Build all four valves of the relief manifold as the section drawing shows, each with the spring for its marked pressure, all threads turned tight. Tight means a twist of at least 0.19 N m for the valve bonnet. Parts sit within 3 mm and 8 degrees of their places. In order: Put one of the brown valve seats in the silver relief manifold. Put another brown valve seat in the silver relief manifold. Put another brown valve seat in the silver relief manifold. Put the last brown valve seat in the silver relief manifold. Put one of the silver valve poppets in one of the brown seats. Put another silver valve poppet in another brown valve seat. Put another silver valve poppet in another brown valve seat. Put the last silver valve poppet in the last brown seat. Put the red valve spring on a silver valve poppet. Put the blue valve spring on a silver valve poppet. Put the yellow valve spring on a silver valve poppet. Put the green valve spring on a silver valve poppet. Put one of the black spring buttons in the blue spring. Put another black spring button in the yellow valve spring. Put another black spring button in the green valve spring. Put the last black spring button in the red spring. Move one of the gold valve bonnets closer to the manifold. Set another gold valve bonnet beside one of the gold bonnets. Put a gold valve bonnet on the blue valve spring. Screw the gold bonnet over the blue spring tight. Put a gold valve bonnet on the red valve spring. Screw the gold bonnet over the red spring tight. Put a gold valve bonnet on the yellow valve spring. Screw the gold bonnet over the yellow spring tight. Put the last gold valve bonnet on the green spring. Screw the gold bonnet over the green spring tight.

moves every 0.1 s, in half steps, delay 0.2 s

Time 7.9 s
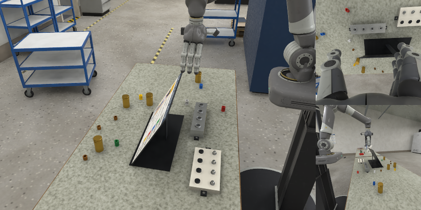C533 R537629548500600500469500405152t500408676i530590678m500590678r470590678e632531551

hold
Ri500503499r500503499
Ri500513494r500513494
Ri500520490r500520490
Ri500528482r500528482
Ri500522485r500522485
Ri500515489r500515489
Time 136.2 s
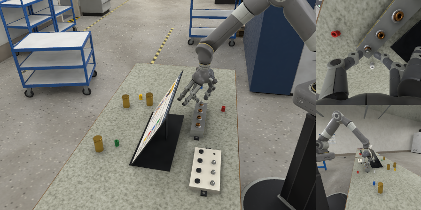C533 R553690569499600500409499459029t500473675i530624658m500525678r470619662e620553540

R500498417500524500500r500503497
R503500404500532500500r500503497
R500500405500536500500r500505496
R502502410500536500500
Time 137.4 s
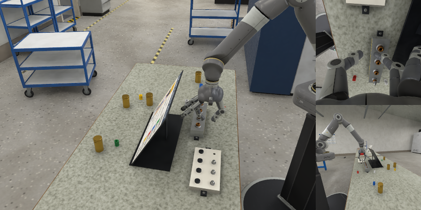C533 R555689519500600500403500525029t500473675i530622659m500525678r470625657e621547510

R499506423500536500500
R498506420498536499500
R498506417498536499500
R498506413500534500500
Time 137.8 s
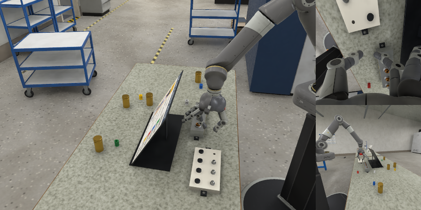C533 R554691502500600501414500551029t500473675i530622659m500525678r470625657e621548499

R497508407499534502500
R498508406499532502500
R497508422500524500500
R499508439500516500500
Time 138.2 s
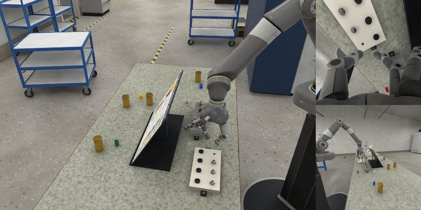C533 R554692482500600500431500572029t500473675i530622659m500525678r470625657e621551488

R498506460500510500500
R500504477
R501502487
R501502491
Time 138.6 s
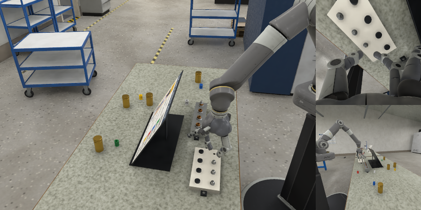C533 R554694468500600500442500582029t500473675i530622659m500525678r470625657e622554479

R499502497
hold
hold
hold
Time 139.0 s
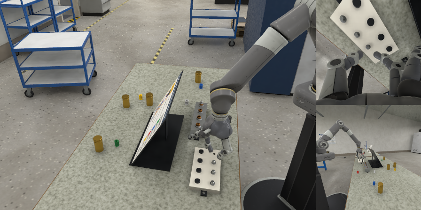C533 R554694466500600500442500582029t500473675i530622659m500525678r470625657e622555478

R501508498
R499516497
R498524499
R498528499
